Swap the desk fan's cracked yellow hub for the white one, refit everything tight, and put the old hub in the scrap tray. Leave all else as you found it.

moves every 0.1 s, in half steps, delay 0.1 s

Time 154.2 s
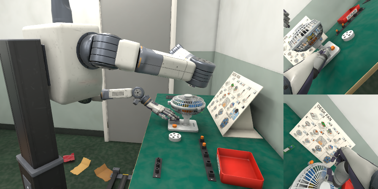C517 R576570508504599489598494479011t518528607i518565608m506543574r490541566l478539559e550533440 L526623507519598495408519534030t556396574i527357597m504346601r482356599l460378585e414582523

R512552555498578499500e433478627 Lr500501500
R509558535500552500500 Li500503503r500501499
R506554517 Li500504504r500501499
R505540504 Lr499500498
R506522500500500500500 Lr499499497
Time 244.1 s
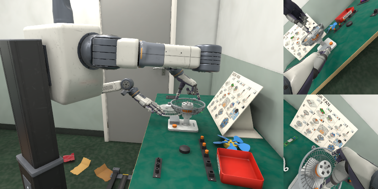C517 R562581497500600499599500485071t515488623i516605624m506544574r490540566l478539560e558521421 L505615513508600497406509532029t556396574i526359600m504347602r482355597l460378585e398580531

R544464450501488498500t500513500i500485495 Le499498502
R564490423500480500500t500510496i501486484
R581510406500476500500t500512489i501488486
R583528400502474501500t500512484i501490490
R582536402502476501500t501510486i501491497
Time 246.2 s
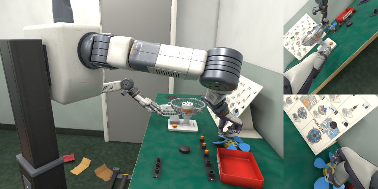C517 R600613452500600500597500525009t517529607i518564608m506544574r490540566l479539559e553524377 L505615513508600497406509532029t556396574i526359600m504347602r482355597l460378585e398580531

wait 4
R501510503502498501500
R502520505
R502530505
R501530504500498500500
R502526501
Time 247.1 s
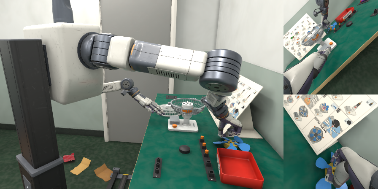C517 R600617453500600501596500526009t517529607i518564608m506544574r490540566l479539559e553525378 L505615513508600497406509532029t556396574i526359600m504347602r482355597l460378585e398580531

R500520500
hold
R500504500
hold
hold
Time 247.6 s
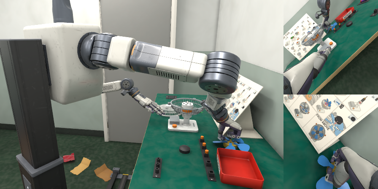C517 R601620453500600501596500527009t517529607i518564608m506544574r490540566l479539559e554527380 L505615513508600497406509532029t556396574i526359600m504347602r482355597l460378585e398580531

Rt500503500i500498500
Rt500505500i500495500
hold
Rt500503500i500495500
Rt500502500i501495500
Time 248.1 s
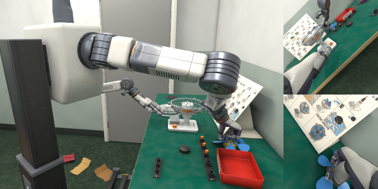C517 R601620453500600501596500527003t517534607i518560608m506544574r490540566l479539559e554527380 L505615513508600497406509532029t556396574i526359600m504347602r482355597l460378585e398580531

Ri501495500
Rt500498499i500499499
Rt500501498i500498498r500500499
Rt501503498i501497498m500500497r500500497l500500498
R500494500i501496498
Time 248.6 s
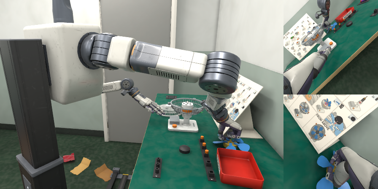C517 R601620453500600501596500527001t517534606i519557607m506544573r490540565l479539559e554527380 L505615513508600497406509532029t556396574i526359600m504347602r482355597l460378585e398580531

R500486500m500500497r500500497l500500497
R500478500t500505498i500495498m500500497r500500497
R500472500t500506497i501494497m500500497r500500497l501501498
R500458500m500500497r500500497l501501498
R499440502t500507496i501493496m500500497r500500497l500501498
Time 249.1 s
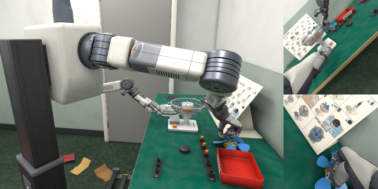C517 R600615453500600501596500527001t518534607i519556608m506544568r490540561l479540555e553525378 L505615513508600497406509532029t556396574i526359600m504347602r482355597l460378585e398580532

R495418507500502500500
R488400517t501508496m500500497r500501498l500500498
R476390532501504503500
R463392548501504503500m500501498r500501498l500501498e505472504
R451404563504506501500
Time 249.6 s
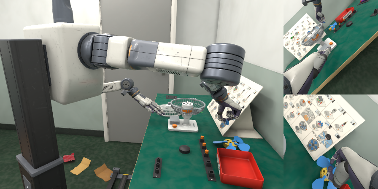C517 R597593458499600502597500525001t518534607i519556608m506544564r490541558l479540552e552519374 L505615513508600497406509532029t556396574i526359600m504347602r482355597l460378585e398580532

R443416575504508501500
R436430583504508501500m500501499r499501499l500501499
R429442589504508501500
R428456593506510502500
R425466596506510502500r500502499e520494592
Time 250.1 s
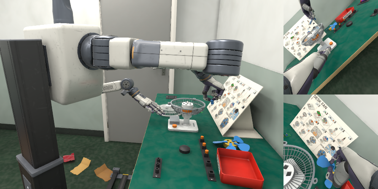C517 R582576477499600505598500518002t518534607i519556608m506545563r490542556l478542551e557517387 L505615513508600497406509532029t556396574i526359600m504347602r482355597l460378585e399580532

R423482600506510502500e516496602
R421494601506510502500e510500612
R426514592506510502500e503510608
R436530581504508499500
R456542556503506499500
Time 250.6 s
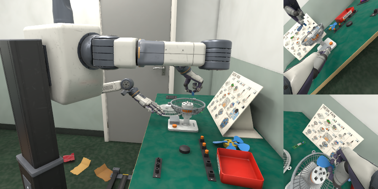C517 R564576500499600510599500510002t518534607i519556608m506545563r490543556l478542551e559518411 L505615513508600497406509532029t556396574i526359600m504347602r482355597l460378585e399580532

R476544532502504501500
R491530512
R497516503
hold
hold
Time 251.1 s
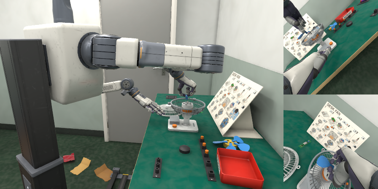C517 R561582504499599511600500508002t518534607i519556608m506545563r490543556l478542551e558521417 L505615513508600497406509532029t556396574i526359600m504347602r482355597l460378585e398580532

R500500500
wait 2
R501504498499498504500
R502508501500496506500
R504512501498494510500
R504512501498492512500
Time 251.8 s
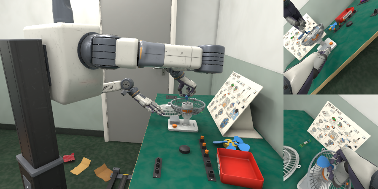C517 R561583504497599510600502510002t518534607i519556608m506545563r490543556l478542551e558521416 L505615513508600497406509532029t556396574i526359600m504347602r482355597l460378585e398580532

R502514501498494512500
R502514501499496508500
R500510500
hold
hold
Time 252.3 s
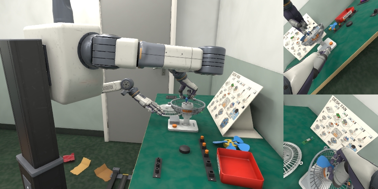C517 R561586504489599509599510514002t518534607i519556608m506545563r490543556l478542551e558522415 L505615513508600497406509532029t556396574i526359600m504347602r482355597l460378585e398580532

R500500500
R500504500
R499508502
R499510502
R499510502
R500510500
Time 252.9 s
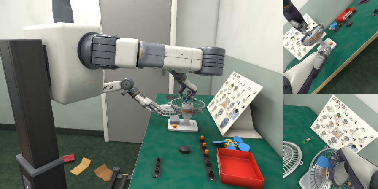C517 R561588504489599509599510514002t518534607i519556608m506545563r490543556l478542551e558523415 L505615513508600497406509532029t556396574i526359600m504347602r482355597l460378585e398580532

R500510500
R500510500
R500510500
hold
hold
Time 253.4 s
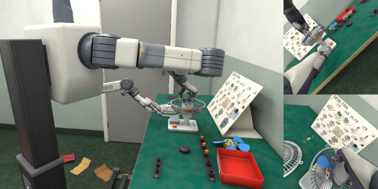C517 R561590504489599509599510514002t518534607i519556608m506545563r490543556l478542551e558524416 L505615513508600497406509532029t556396574i526359600m504347602r482355597l460378585e398580532

hold
Rt500506497i501495498
Rt500502499i500498499
Rt500499500i500501500
R500494500t500496501i499503500
R500470500t500494501i499506500e503480499
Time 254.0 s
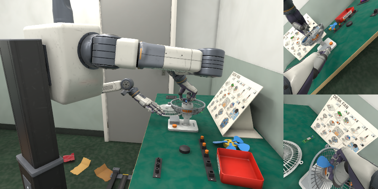C517 R561590504489599509599510514003t517533607i518557608m506545563r490543556l478542551e558524416 L505615513508600497406509532029t556396574i526359600m504347602r482355597l460378585e398580532

R502442494500496500500t500496500i499507500m500499505r500498504l501498503
R518428468498478499500t500499499m500498507l500499503
R536436436497456497500m500498507r500498507l501498505
R555460407496438494500m500500506r500500504l500499503
R564484394498426493500t500501500m500500504r500500502
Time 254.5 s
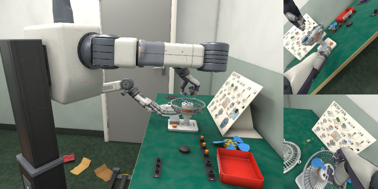C517 R564579499489599506596509526010t517529607i518564608m506543569r490541560l478540554e559518407 L505615513508600497406509532029t556396574i526359600m504347602r482355597l460378585e398580532

R568506389498422493500r500500502l500500502
R565520392498422493500m500500502
R560532399498426493500r500500502
R557540402500430494500r500500502l500500502
R555546407503434492500
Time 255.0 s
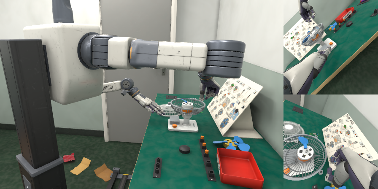C517 R579579474493600499565506575009t517530607i517565608m506543574r490541564l478540558e553517375 L505615513508600497406509532029t556396574i526359600m504347602r482355597l460378585e398580532

R550552414503440492500r500499501l501500501
R548564422503444492500r500499501
R544580425502446494500
R538592435504454495500
R530598451503464497500e510520521
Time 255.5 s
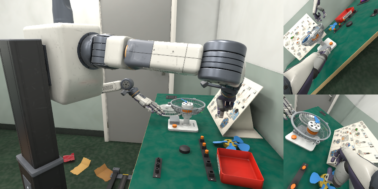C517 R591593454498600499523502597009t517530607i517565608m506543574r490540566l479540559e548518365 L505615513508600497406509532029t556396574i526359600m504347602r482355597l460378585e398580532

R520592469501476498500
R509574486501486498500
R502550494
R499524497
hold
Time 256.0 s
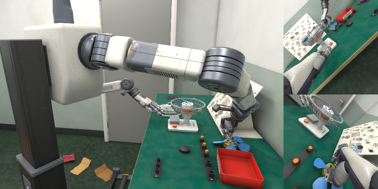C517 R595612447500600500505500600009t517530607i517565608m506543574r490540566l479540559e550523370 L505615513508600497406509532029t556396574i526359600m504347602r482355597l460378585e398580532

hold
hold
hold
hold
R499510504500504500500
R498520506500508500500
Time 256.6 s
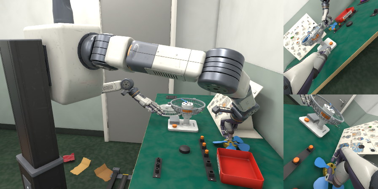C517 R595613447500600500505500600009t517530607i517565608m506543574r490540566l479540559e550524370 L505615513508600497406509532029t556396574i526359600m504347602r482355597l460378585e398580532

R498530506500508500500
R501532503
R501528503500502500500
R499522502
hold
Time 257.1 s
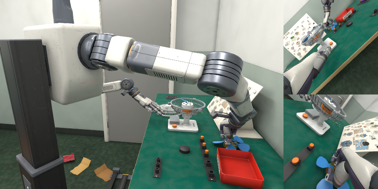C517 R595619448500600500509500600009t517530607i517565608m506543574r490540566l479540559e551526372 L505615513508600497406509532029t556396574i526359600m504347602r482355597l460378585e398580532

hold
hold
Rt500505500i501495500
hold
Ri500495500
Rt500497500i500495500
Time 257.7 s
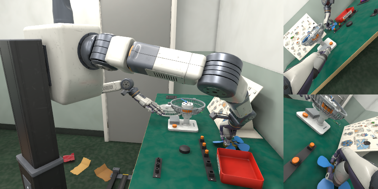C517 R595620448500600500510500600003t517534607i518560608m506543574r490540566l479540559e551527373 L505615513508600497406509532029t556396574i526359600m504347602r482355597l460378585e398580532

Ri500495500
Ri501495500
Ri501495500
Rt500500499i500499499
Rt500504498i500498498m500500499r500500499
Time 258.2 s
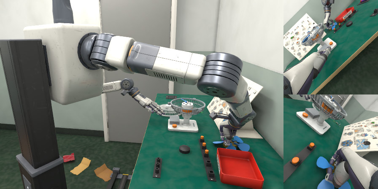C517 R595620448500600500510500600004t517530607i519554608m506543574r490540566l479540559e551527373 L505615513508600497406509532029t556396574i526359600m504347602r482355597l460378585e398580532

Rt501505498i501497497m500500497r500500497l500500498
hold
R500494500t501504498i501495497m500500497r500500497l500500497
R500484500i501494497m500500497r500500497
R500476500t500504497i501493496m500500497r500500497l500500498
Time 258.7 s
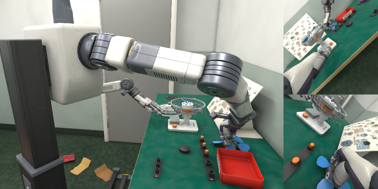C517 R595620448500600500509500600001t518533607i519556608m506544571r490540563l479540556e551527373 L505615513508600497406509532029t556396574i526359600m504347602r482355597l460378585e398580532

R500468500t500505497i501492496m500500497r500500497l500501498
R499454502
R499436504m500500497r500501497l501501498
R493412512
R482396525499502502500m500500497l500501498
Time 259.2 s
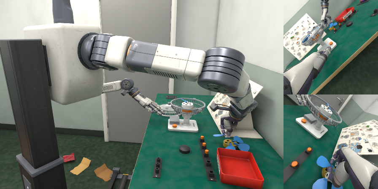C517 R595607449500600500510500600001t518533607i519556608m506544566r490541558l479541553e549522368 L505615513508600497406509532029t556396574i526359600m504347602r482355597l460378585e398580532

R468392541501504504500
R456398556501504504500t499505496m500501498r499501499l500501498
R445412569501506504500e506482506
R439422580501506504500e511482517
R432434586500506506500m500501499r500501499
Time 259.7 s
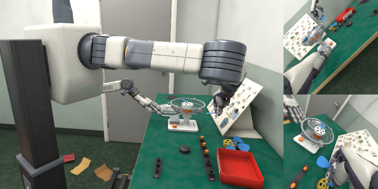C517 R584584462498600500513500599002t518533607i519556608m506545563r490541557l478542551e549516367 L505615513508600497406509532029t556396574i526359600m504347602r482355597l460378585e399580532

R429446591502506507500
R425458594502508507500
R426468597502508507500
R423480600502508507500e528492574
R424494598500508506500
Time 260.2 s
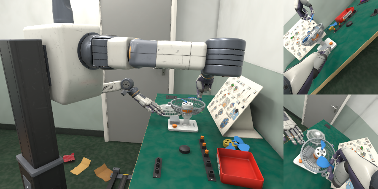C517 R567575484493600501519500598002t518533607i519556608m506545563r490542556l478542551e554515379 L505615513508600497406509532029t556396574i526359600m504347602r482355597l460378585e399580532

R429516589501506504500
R442534572501506504500
R461544548
R480542525
R495528509
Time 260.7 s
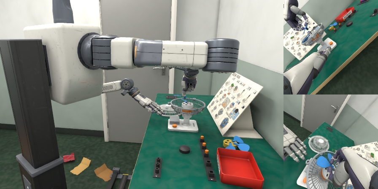C517 R555581499490599502523501597002t518533607i519556608m506545563r490542556l478542551e558517393 L505615513508600497406509532029t556396574i526359600m504347602r482355597l460378585e399580532

R500514500502500501500
hold
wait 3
R500500500
hold
hold
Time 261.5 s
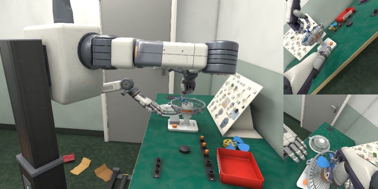C517 R555583499490599503523500597002t518533607i519556608m506545563r490542556l478542551e558518393 L505615513508600497406509532029t556396574i526359600m504347602r482355597l460378585e398580532

R500506500498500499500
R502512501496498499500
R502516501494498500500
R501516503
hold
R500506500
